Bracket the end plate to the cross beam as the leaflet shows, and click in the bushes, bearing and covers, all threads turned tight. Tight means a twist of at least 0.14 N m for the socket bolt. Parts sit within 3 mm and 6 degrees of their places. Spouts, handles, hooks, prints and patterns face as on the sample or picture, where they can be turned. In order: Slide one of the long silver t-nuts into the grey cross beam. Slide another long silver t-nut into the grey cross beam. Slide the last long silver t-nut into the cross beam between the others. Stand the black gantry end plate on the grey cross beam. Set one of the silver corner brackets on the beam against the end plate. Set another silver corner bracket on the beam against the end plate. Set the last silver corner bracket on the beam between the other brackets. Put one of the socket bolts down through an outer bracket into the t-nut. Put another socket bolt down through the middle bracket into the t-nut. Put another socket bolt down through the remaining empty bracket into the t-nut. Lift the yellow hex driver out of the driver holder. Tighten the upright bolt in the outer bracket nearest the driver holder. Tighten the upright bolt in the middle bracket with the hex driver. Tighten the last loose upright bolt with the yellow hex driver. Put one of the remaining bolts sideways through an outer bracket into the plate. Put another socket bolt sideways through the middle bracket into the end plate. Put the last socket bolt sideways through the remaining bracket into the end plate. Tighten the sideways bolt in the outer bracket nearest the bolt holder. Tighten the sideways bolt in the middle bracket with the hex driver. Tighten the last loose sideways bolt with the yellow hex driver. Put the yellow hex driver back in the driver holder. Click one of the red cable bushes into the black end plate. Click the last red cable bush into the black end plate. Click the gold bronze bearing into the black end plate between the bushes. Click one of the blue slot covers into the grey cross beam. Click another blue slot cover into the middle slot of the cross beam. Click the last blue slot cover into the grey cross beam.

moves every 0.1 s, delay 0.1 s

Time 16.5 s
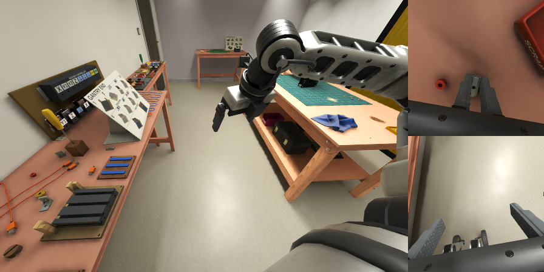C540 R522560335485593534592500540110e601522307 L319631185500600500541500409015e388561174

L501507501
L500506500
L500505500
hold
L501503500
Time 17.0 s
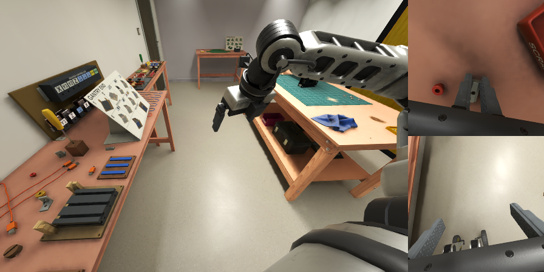C540 R522560335485593534592500540110e600522307 L319633185500600500541500409015e388562175

L501503499500500500485
hold
hold
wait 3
L501500499
L501496500
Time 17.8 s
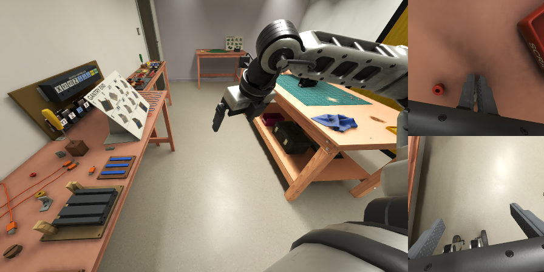C540 R522560335485593534592500540110e601522307 L319633185499600500541500409007e388562174

L501487505500504499500
L501479512500509500500e501496495
L503475523500519500500e500495496
L506476534500528500500e499493497
L507476546500537500500e495490502
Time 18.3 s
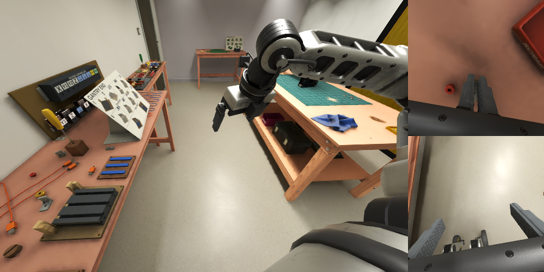C540 R522560335485593534592500540110e601522307 L320626190500600500527500404007e389560172

L509479550500540500500e492490506
L507485539500532499500e493491507
L505492524501520499500e494495506
L502493516501514500500e495489502
L502493516500513500500e491471501
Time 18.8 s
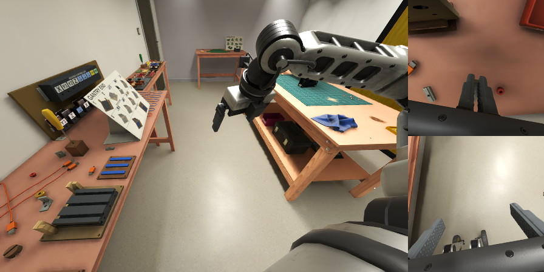C540 R522560335485593534592500540110e601522307 L324617211500600500470500405007e386556175

L503494517500513500500e489467503
L503495518500513500500e492477506
L506493524501520500500e491479509
L512489539501532500500e489474515
L519489552500541500500
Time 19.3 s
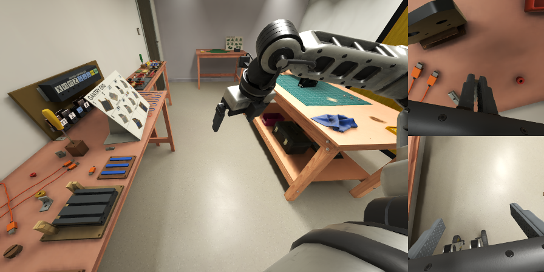C540 R522560335485593534592500540110e601522307 L326613221500600500444500417007e381542177

L524490557500544500500
Re500500501 L528494556500544500500e490485527
Re500499500 L530495556500544500500e491493528
L532497558500546499500e491496532
L533497558500546499500e493494537
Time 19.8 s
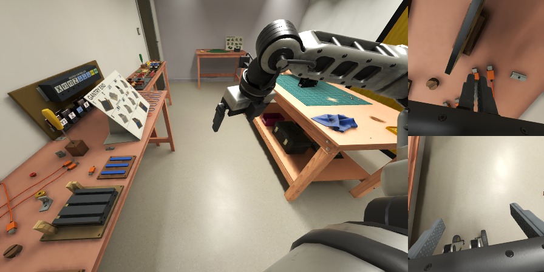C540 R522560335485593534592500540110e601521307 L339609249500600499402499482007e375532191

L531496556501544500500
L530496554501544500500
L527499550500544500500
L524503544500545500500
L520508535500545500500
